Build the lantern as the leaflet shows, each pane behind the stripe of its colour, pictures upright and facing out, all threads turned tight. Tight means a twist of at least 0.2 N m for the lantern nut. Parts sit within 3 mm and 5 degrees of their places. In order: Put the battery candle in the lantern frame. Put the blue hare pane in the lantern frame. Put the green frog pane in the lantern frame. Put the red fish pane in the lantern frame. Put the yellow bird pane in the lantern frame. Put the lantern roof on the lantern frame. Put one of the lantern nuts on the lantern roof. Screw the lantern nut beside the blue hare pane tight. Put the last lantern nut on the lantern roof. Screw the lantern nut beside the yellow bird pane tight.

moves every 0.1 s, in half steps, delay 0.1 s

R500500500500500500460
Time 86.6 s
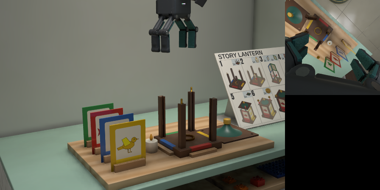C514 R523531493500600500436500423112e635435513

R498506500500506500460
R495514503500516500460
R488530509500536500463
R481548514500558500500
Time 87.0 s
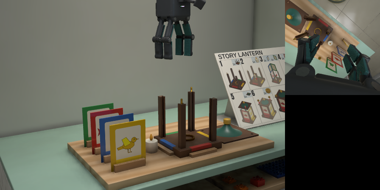C514 R522535494500600500426500433058e633435510

R475564518500576500500e455498450
R470568521500590500500e447502444
R469572525500598500500e439506435
R469572525502598500500e436510432
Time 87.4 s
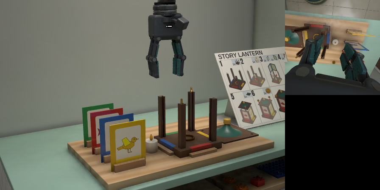C514 R516549499501600499400501491056e621435498

R470572523502598500500e432516433
R470574523500598502500e431524435
R472574522500590502500e433528443
R476572520502576500500e438532460
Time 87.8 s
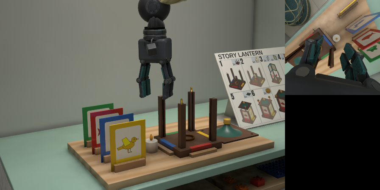C514 R509565504500600499419501558056e607440485

R483572514502556500500e453534498
R490574508500532502500e463532516
R497570505500514502500e468528511
R500564500e470526504
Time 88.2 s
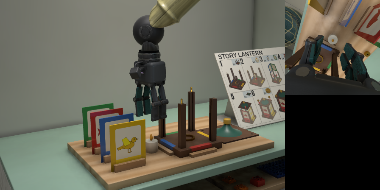C514 R506580506500600499439501579056e597447486

R499552496e477522505
R500534500
R502518502
hold
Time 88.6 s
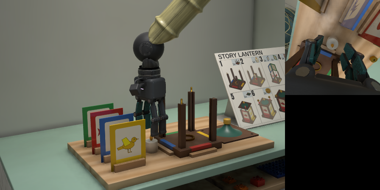C514 R506589506500600500439501579056e593451487

R500500498500502500500
hold
hold
R500506500
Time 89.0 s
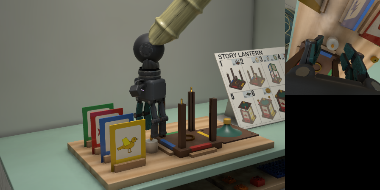C514 R506589506500600500439501580056e593451486

R500518500
R500530502
R500536502
R502536500
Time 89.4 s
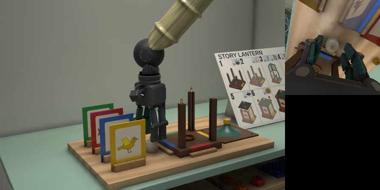C514 R506595506500600499439501580056e590454487

R502532498e488514513
R500522498e496510519
R500510500500500502500e501504512
hold
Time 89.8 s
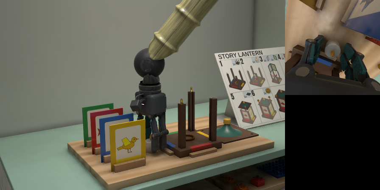C514 R506600506500600500439500580056e589456490

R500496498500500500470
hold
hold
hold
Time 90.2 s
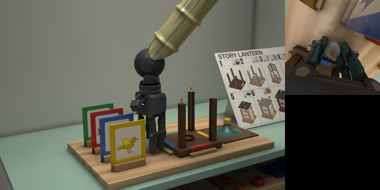C514 R506599506500600500439500580035e589456490

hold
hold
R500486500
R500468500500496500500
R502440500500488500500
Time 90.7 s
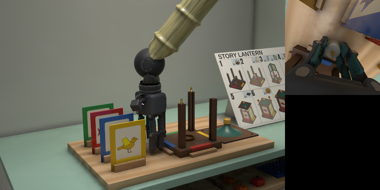C514 R506597506500600500439500579035e590454489

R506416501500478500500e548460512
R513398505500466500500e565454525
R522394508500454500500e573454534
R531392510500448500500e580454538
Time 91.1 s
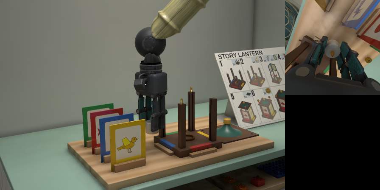C514 R508579507499600500424499566035e603445493

R538390514500446498500e587456543
R542398516500444498500e586466547
R542414516500444498500e580474548
R542440516500444498500e568484551
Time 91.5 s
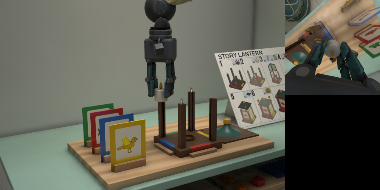C514 R517557510499600500405499530035e622437503

R542466516500446498500e558494553
R542500514500446498500e545506558
R544532513500446498500
R540564514500448500500
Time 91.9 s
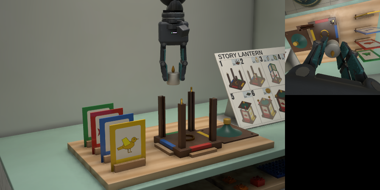C514 R526552513500600500401500489035e632437515

R537586512500452500500
R529600510500462500500e484536550
R520606506500472500500e470538541
R511602502500486500500e458536525
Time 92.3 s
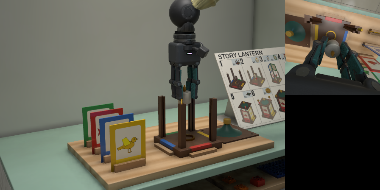C514 R533571516500600500409500458035e629445526

R506592499500496500500e455530512
R502564498e464522504
R500540500
R500518500
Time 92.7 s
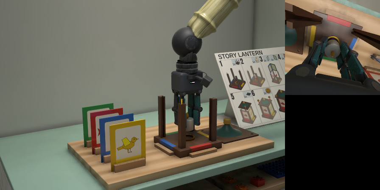C514 R534588516500600499411500454035e621450527

hold
hold
hold
R500506500500498500500
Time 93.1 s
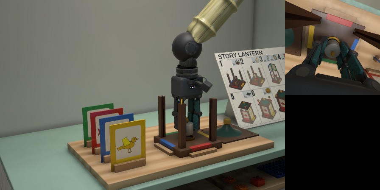C514 R534590516500600500411500454035e621450527

R500512500
R500514500
R500512500
R500512500
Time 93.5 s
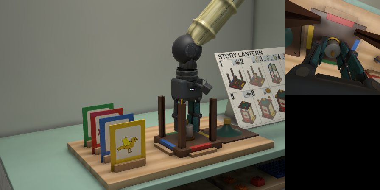C514 R534592516500600500411500454035e619451527

R500512500
R500508500
hold
hold
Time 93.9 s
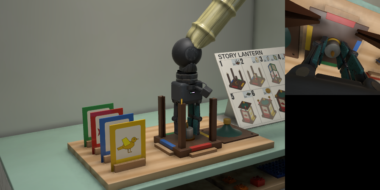C514 R534594516500600500411500454035e618452527

R500502500500500500515
hold
hold
hold
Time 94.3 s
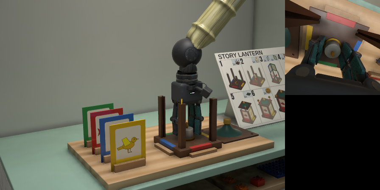C514 R534594516500600500411500454050e618452527

hold
hold
R500486500
R500468500
R500440498500498500500e537480502
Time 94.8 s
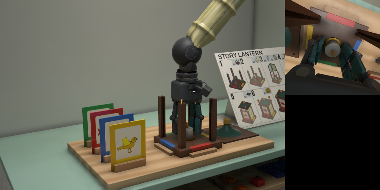C514 R534591516500600500411500454050e620450527

R500416498500494500500e550476506
R496398499500480500500e557476508
R486394493500466500480e548484514
R464404485500450500500e525502519
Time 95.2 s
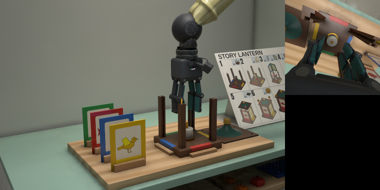C514 R533571515500600500419499442049e631446529

R442420476500436498500e494518522
R421448466500428498500e457536519
R405472459500424500500e432548517
R396492455500422500500e416558510
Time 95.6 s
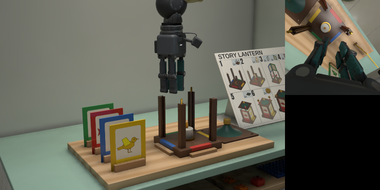C514 R517558509500600500458500409030e624452533

R396500453500422500500e409562503
R396506453500422500500e407564497
R398512454500424502500e410566492
R407530456500430502500e414570488
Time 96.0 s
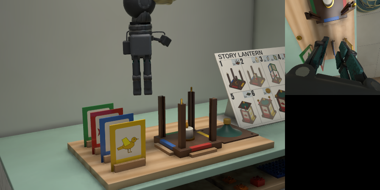C514 R496558499501600500514500401030e605465532

R421546464500442502500
R444548475498458502500
R464540483498474502500
R484522491500488502500
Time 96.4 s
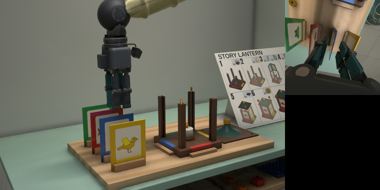C514 R483567493501600499545499410030e592477529

hold
hold
hold
R500512500
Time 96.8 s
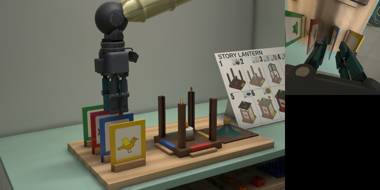C514 R482568493500600500546500411030e592477529

R500524500
R500532500
R500532500e491518508
R500532500
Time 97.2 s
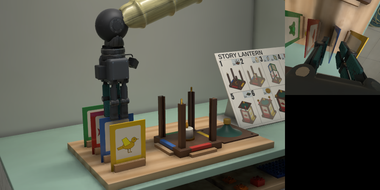C514 R482574493500600500546500411030e590480530

R500530500
R500520500
hold
hold
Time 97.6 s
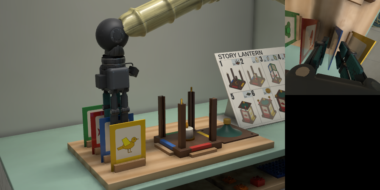C514 R482578493500600500546500411030e589482530

R500498500500498500470
hold
R500500498500500500500
hold
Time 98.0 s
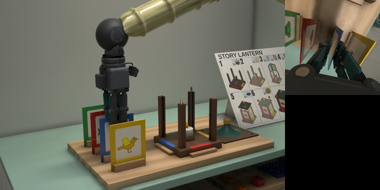C514 R482578493500600500547500412002e589482530

hold
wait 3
R500490500
R502476500
R507452503500506500500
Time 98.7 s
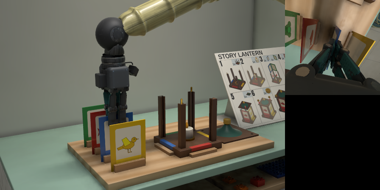C514 R482576493500600500547500411002e590480530

R516434507500516500500e528462498
R531420512500534500500e543448499
R546416517500552500500e556434496
R558414522502566502500e570422491
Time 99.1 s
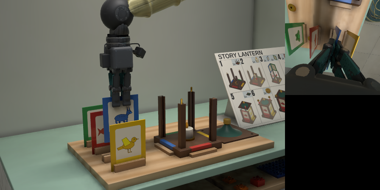C514 R488560496500600500524500403002e599469529

R565414525502574502500e577418486
R569412526500578500500e581418479
R571414526500580500500e582422472
R571422528500580500500e583426468
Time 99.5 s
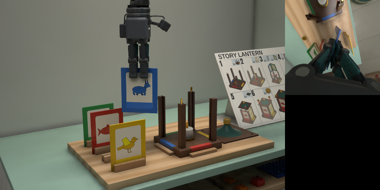C514 R503542501498600501468501405002e616452526

R571434526502580500500e578432465
R567458527502576502500e571442467
R562482524500570502500
R549508518500556500500
